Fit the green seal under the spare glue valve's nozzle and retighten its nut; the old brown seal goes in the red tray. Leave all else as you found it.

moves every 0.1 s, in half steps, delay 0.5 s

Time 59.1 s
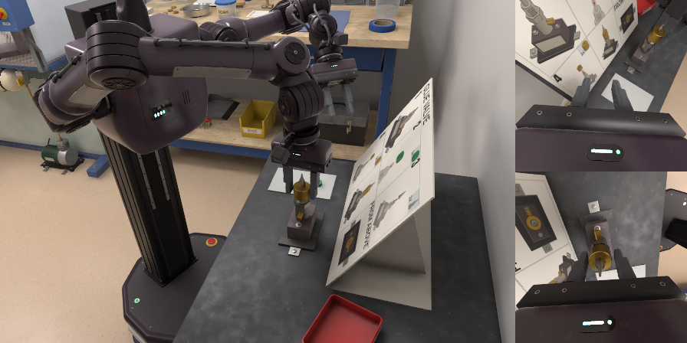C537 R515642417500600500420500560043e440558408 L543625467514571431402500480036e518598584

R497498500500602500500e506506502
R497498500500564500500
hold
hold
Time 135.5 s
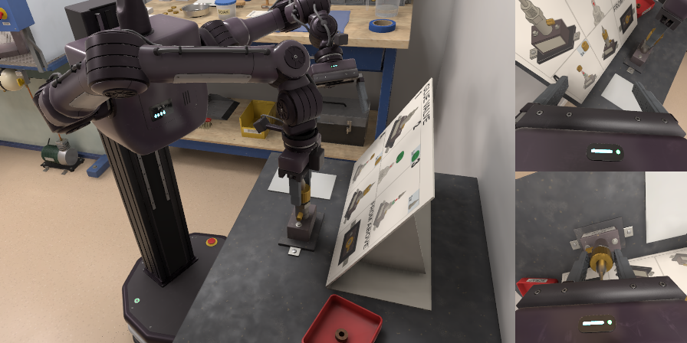C537 R514644417500600500527499596043e439558408 L543625467514570430402500480110e517597585

R497498500501400498500
R497500500501426498500
R496498499500466500500
hold
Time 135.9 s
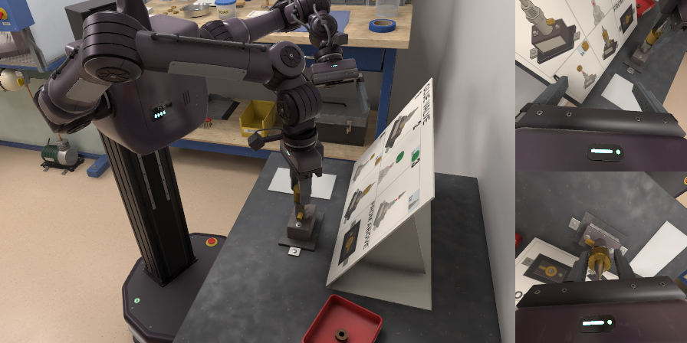C537 R514644417500600500452500588043e438553412 L543625467514570430402500480110e517597585

R497498500500500500460
R497498500498502499460
R497500500498502499460
hold
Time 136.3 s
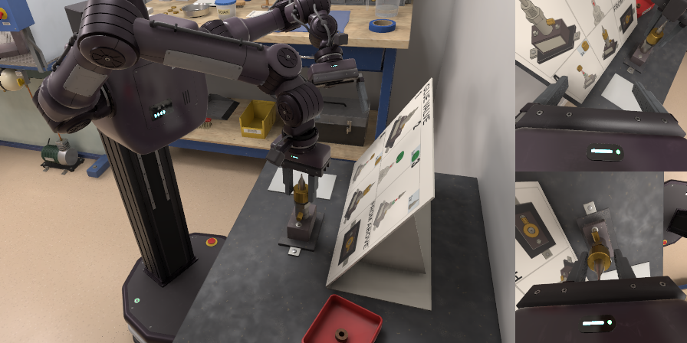C537 R514643417500600501410500544043e438550415 L543625467514570430402500480110e517597585

R490500502502500501464
hold
hold
hold
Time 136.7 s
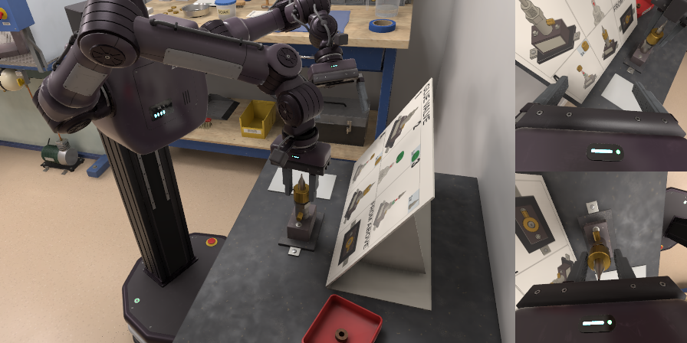C537 R515643417500600500410500543042e438550415 L543625467514570430402500480110e517597585

R492500504500526500500e504506501
R492500504502550501500e505510497
R492500504502560501500
R492500504502562501500
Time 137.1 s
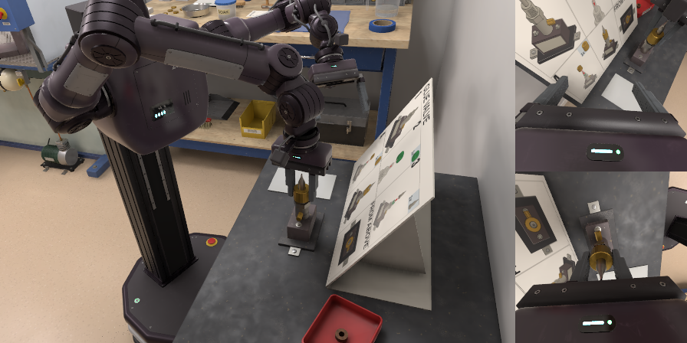C537 R515643416501600500410500544036e438550415 L544625467514570430402500480110e517597585

R490500502502562501500
R490500502502560501500
R492500504502564501500
R492500504502560501500
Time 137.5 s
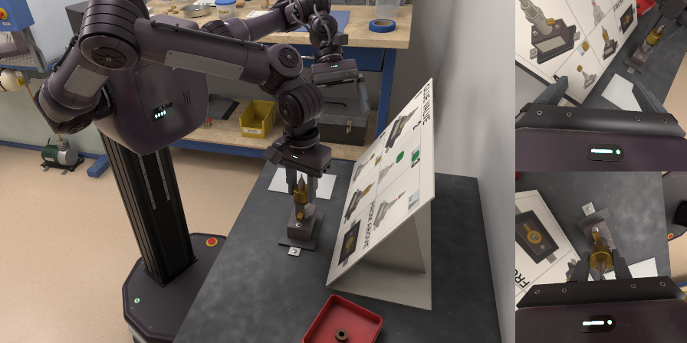C537 R515643416501600500427500568036e438551414 L543625467514570430402500480110e517597585

R492500504500538500500
hold
hold
R495500503502526501500
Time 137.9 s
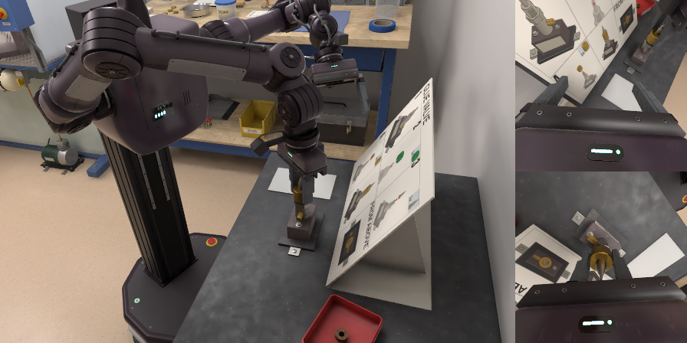C537 R515643416501600500464500593035e439555410 L543625467514570430402500480110e517597585

R495500503502548501500e507510501
R495498503502554501500
R495498503502550501500
R495498503500534500500
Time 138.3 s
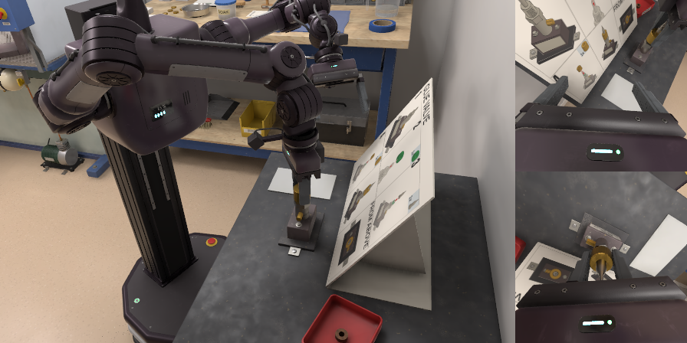C537 R515643416501600500480500598036e439556409 L543625467514570430402500480110e517597585

hold
hold
hold
R493498502500504500519
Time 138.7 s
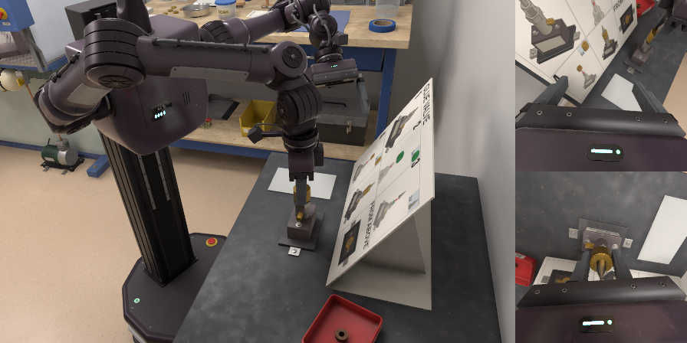C537 R514643416500600500513500599035e439558408 L543625467514570430402500480110e517597585

R492496504
R493478502
R495454503
R496426502501502498500e495468527
R494428500500500500510e492460538
R495442493498496499500e490466531
